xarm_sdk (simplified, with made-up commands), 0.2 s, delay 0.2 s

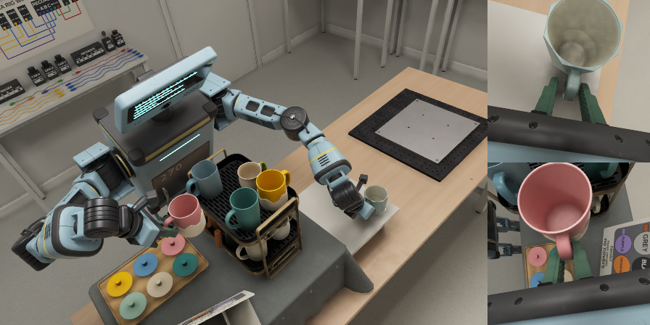R 472 -226 503, -2 55 -83, 100 2 0, 14. L 659 358 162, 2 50 -87, 100 -4 0, 33. Base. Camera 1081 -349 1237, -61 38 -69, 65 74 -16
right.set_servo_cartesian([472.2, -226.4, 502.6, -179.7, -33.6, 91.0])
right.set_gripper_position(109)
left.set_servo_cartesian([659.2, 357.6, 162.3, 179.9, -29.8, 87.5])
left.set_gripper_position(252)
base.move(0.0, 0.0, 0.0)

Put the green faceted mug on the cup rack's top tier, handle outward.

right.set_servo_cartesian([472.0, -226.4, 502.8, -179.7, -33.7, 91.0])
right.set_gripper_position(4)
left.set_servo_cartesian([659.2, 358.1, 160.9, 179.9, -29.7, 87.5])
left.set_gripper_position(0)
base.move(-0.1, 0.1, 0.0)
